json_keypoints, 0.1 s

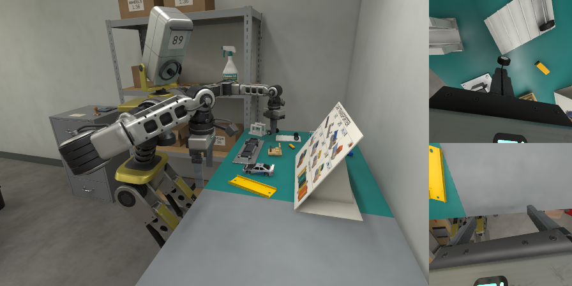R 302 -355 969, 0 0 -100, 0 -100 0, 110. L 510 332 866, 1 0 -100, 70 -71 0, 1. Base. Camera 460 -941 1294, -20 91 -37, 98 20 -4
{"right": {"points": [301.9, -354.8, 1088.7, 301.7, -289.9, 968.6, 301.9, -419.9, 968.7]}, "left": {"points": [508.8, 332.2, 985.9, 517.1, 324.9, 866.0, 502.2, 339.9, 865.9]}, "base": [0.0, 0.0, 0.000]}

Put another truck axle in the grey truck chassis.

{"right": {"points": [301.6, -354.7, 1088.8, 301.6, -289.8, 968.7, 301.7, -419.8, 968.8]}, "left": {"points": [471.1, 308.4, 994.9, 474.9, 299.0, 874.9, 466.3, 317.3, 874.9]}, "base": [-0.1, 0.0, 0.000]}
